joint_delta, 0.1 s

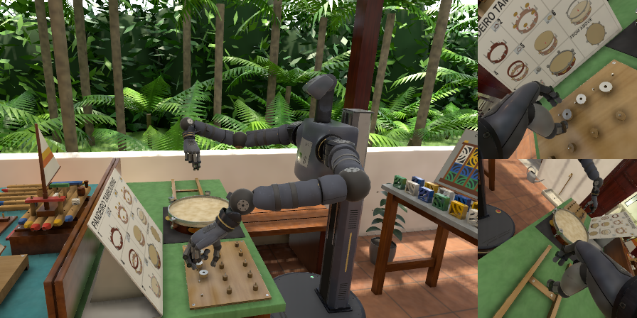R joints 72 33 -46 61 97 -103 -74, 597 -225 128, 0 0 -100, -20 98 0, 38, tips 15 20 124, 24 73 125, 6 73 125, -10 40 66, -22 39 59. L joints 88 73 -98 81 85 -44 10, 597 492 49, 0 0 -100, -100 2 0, 40, tips 15 -19 124, 24 -74 125, 6 -74 125, -10 -40 66, -22 -39 60. Torso joints 610. Base. Camera 652 1300 581, -17 -95 -26, -99 17 4

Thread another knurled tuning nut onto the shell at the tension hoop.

R500500500500500500500499t500500500i500499500m500500500r500500500l500500500 L492498499500496509503500t500500500m500500500r500500500l500500500 B500500500
